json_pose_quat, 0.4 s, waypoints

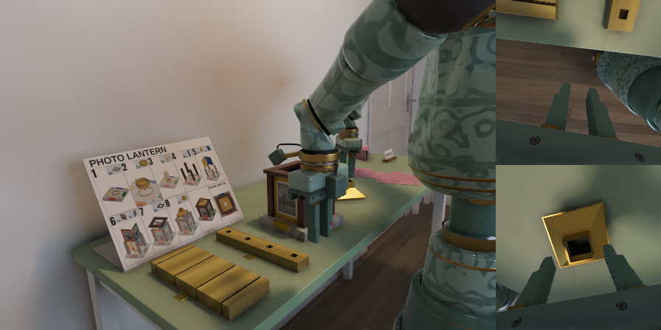R 325 -279 90, 0 0 -100, 47 -88 0, 62. L 299 326 131, 0 -1 -100, -44 -90 1, 22. Base. Camera 187 888 394, 39 -89 -23, -92 -39 -5
{"right": {"position": [0.325, -0.279, 0.090], "rotation": [0.001, -0.971, -0.241, -0.002], "gripper": 0.062}, "left": {"position": [0.299, 0.326, 0.131], "rotation": [0.003, 0.974, -0.226, 0.002], "gripper": 0.022}, "base": [0.000, 0.000, 0.000]}

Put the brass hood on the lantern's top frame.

{"right": {"position": [0.325, -0.279, 0.053], "rotation": [0.002, -0.970, -0.241, -0.005]}}
